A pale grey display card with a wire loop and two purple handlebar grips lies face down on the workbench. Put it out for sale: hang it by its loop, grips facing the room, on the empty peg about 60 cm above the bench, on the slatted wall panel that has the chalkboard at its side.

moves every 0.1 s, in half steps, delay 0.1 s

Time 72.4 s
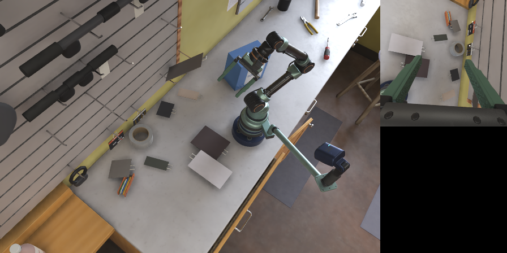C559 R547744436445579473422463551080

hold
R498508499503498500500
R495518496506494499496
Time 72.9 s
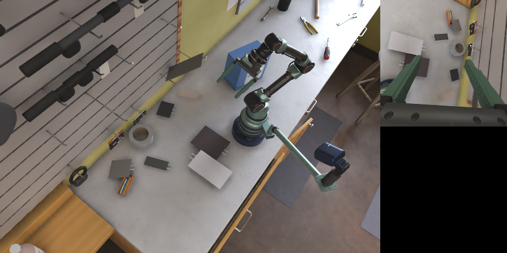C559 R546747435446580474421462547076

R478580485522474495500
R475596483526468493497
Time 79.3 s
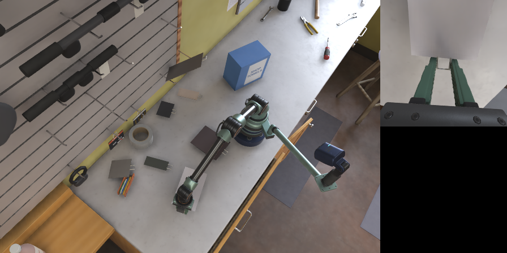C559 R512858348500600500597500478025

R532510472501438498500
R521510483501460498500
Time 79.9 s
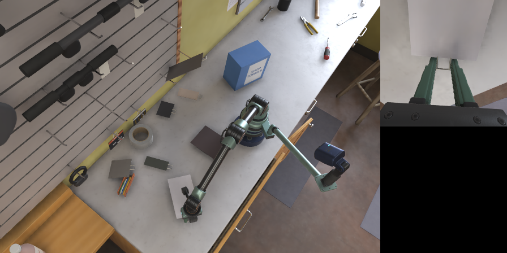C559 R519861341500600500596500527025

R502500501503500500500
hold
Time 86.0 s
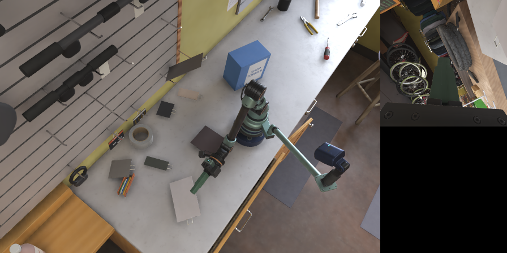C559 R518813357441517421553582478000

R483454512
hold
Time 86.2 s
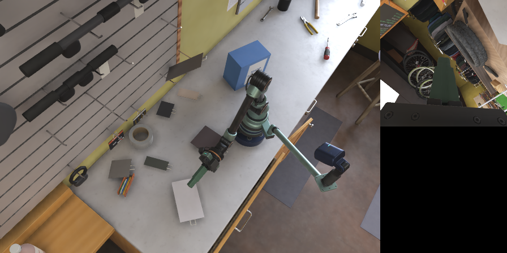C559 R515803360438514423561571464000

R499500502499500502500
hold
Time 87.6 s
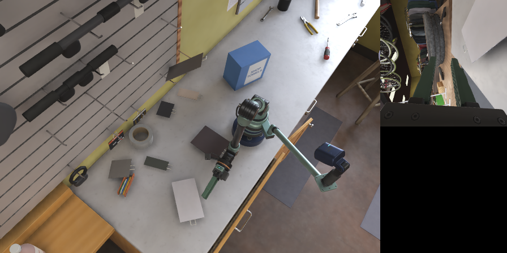C559 R534837359450525417522596516027

R511566499508494506500
R504548498
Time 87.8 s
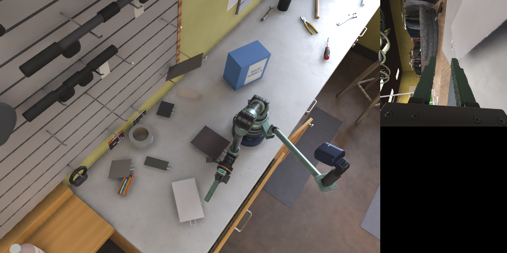C559 R537846358452527417514596522027

R501530498
R500514500
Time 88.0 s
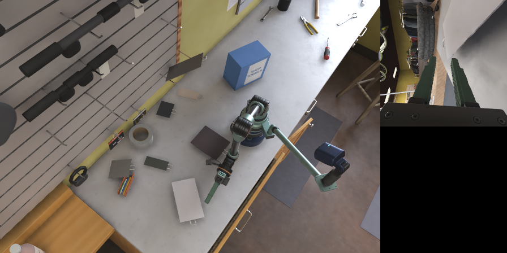C559 R537851358452527417513596524027

hold
hold
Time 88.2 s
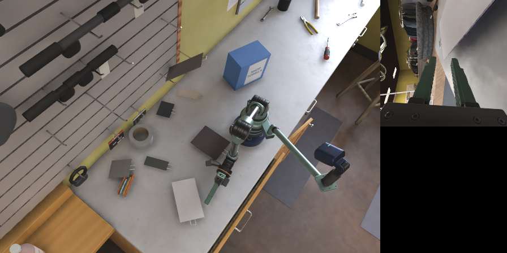C559 R537853358452527417514596524027

R497500495500500500500
R491504485
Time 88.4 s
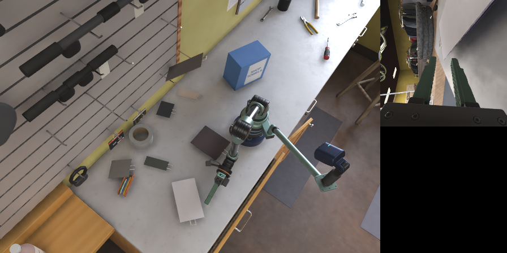C559 R537853358452528417514596524027

R484508475
R480510467
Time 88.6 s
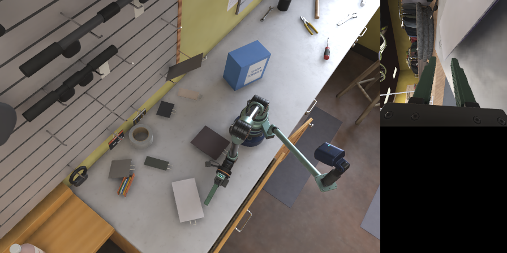C559 R536853357452527417514596524027

R478512463
R478512463
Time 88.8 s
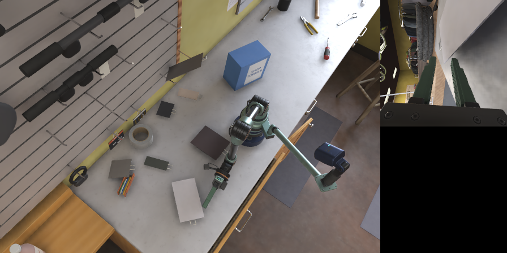C559 R534855353452527417513596524027

R482510471
R489506481500500500473
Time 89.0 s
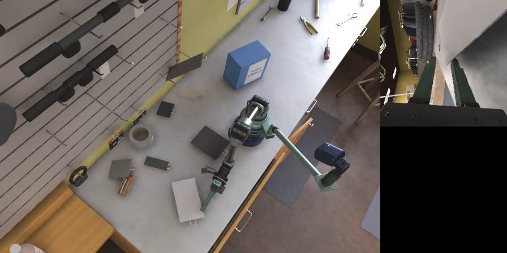C559 R532856349452527417514596524027

R495498491
R500492497
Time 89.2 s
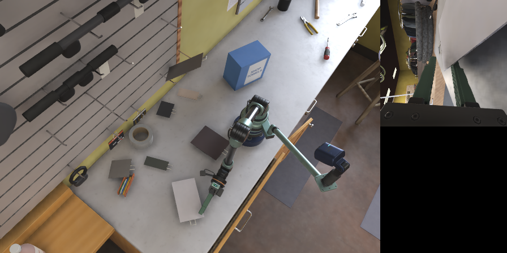C559 R531857347452527416513596524027

R500486500
R500486503
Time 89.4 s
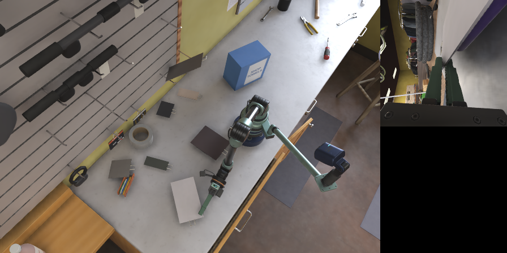C559 R531856346452527416513596523001

R499488502
hold
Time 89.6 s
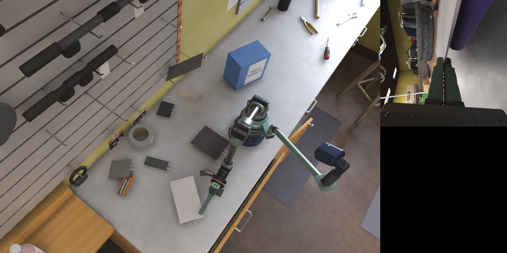C559 R531855347452527416514596524001

R500498500
hold
R500496500
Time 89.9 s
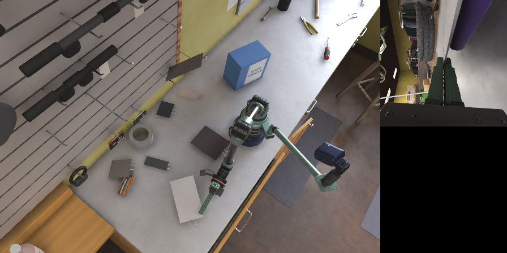C559 R531854347452527416514596523001

R499488502500500500500
R501476506498502499500
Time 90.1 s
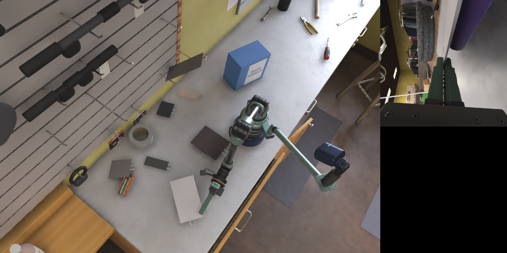C559 R531854347452527416514596523001

R501454508495504493500
R499432512490506487500
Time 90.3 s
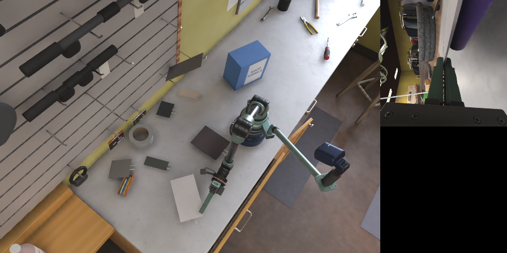C559 R531850347452527416516596522001

R493414515482510481500
R485402519476514476500
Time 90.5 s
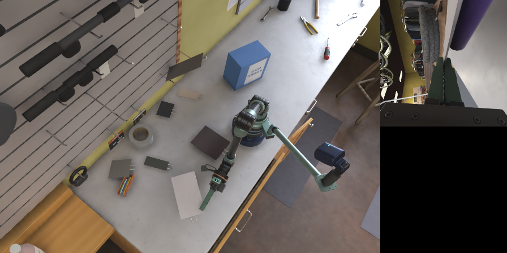C559 R531842349452526417522596517001

R475396521471518469500
R467394522464520464500
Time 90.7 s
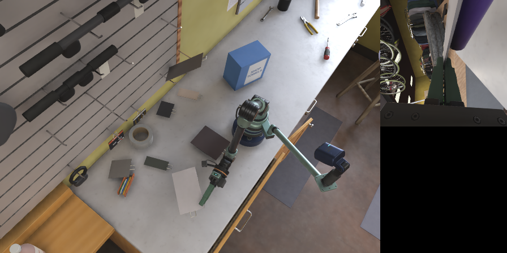C559 R529832351449523417533594506001

R463394524461520462500
R460394525461520462500
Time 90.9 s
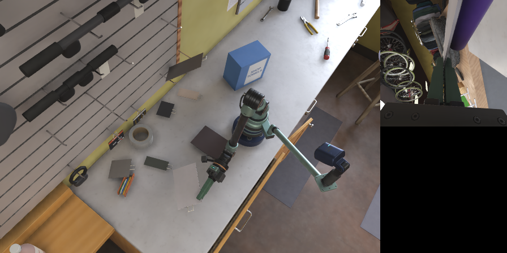C559 R525820353446520418546588491001

R460394525460520463500
R461394527459518465500
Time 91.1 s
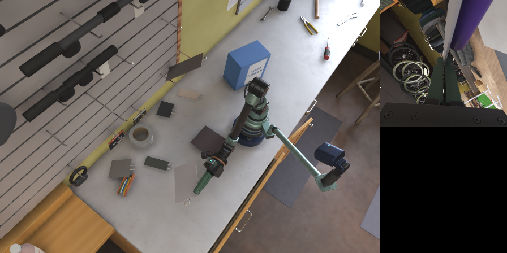C559 R521809355443517420557579476001

R459398536459518468500
R458402543462518470500
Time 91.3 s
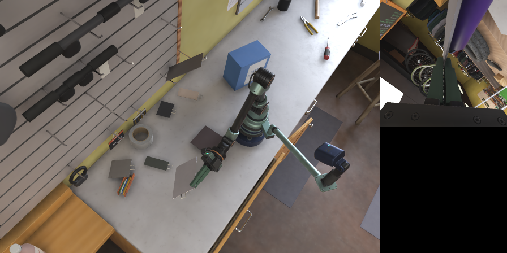C559 R517798358439512421564566461001

R455406551463518476500
R451410558465520480500
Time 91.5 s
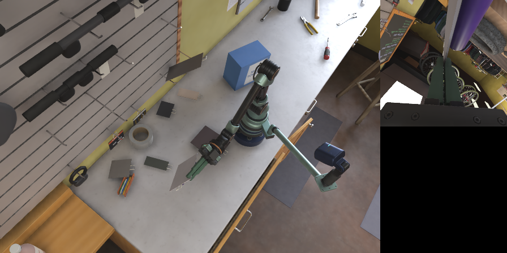C559 R512788363435509424568552448001

R454412565466520481500
R457412571465520483500
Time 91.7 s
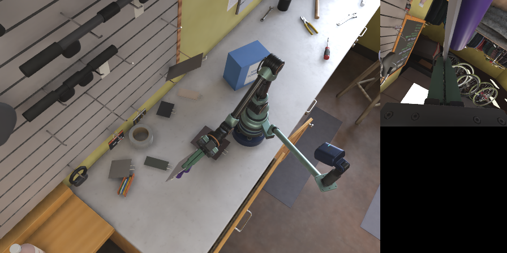C559 R507779369430505428567540437001

R461414579466520486500
R466418582466520486500
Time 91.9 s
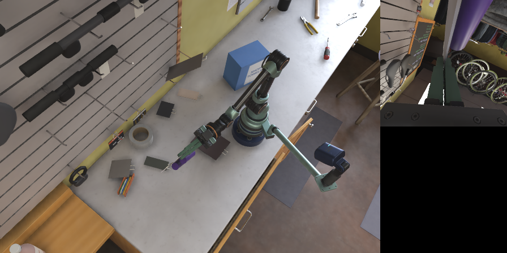C559 R503770377426501433565527428001

R470422586466520486500
R474424589464518487500
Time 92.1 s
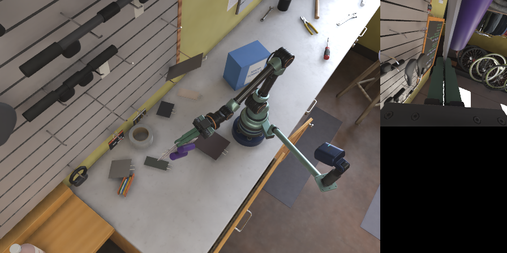C559 R500761385421497439561514422001

R473422586465518490500
R470422581463518492500
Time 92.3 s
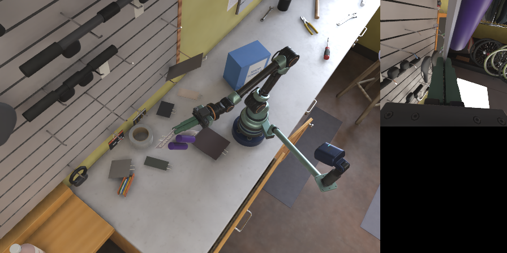C559 R497753394417494445555500417001

R469428572467516494500
R472438562471514495500
